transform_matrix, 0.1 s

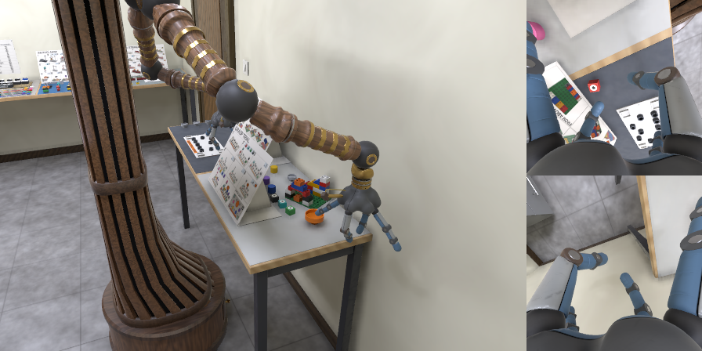R 566 -689 118, 0 0 -100, 90 43 0, 41, tips 0 -30 179, 146 0 158, 0 30 179, -146 0 157. L 404 202 119, 0 0 -100, -93 -36 0, 70, tips 0 45 179, 146 0 158, 0 -44 178, -146 0 157. Base. Camera -114 -1546 864, 34 82 -45, 92 -38 0
right matrix: -0.426 0.905 0.002 0.566 0.905 0.426 0.002 -0.689 0.001 0.003 -1.000 0.118; gripper: 0.041; thumb: 0.000 -0.030 0.179; index: 0.146 0.000 0.158; middle: 0.000 0.030 0.179; ring: -0.146 0.000 0.157
left matrix: 0.359 -0.933 0.001 0.404 -0.933 -0.359 -0.001 0.202 0.001 -0.001 -1.000 0.119; gripper: 0.070; thumb: 0.000 0.045 0.179; index: 0.146 0.000 0.158; middle: 0.000 -0.044 0.178; ring: -0.146 0.000 0.157
base: 0.000 0.000 0.000

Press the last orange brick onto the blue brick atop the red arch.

done
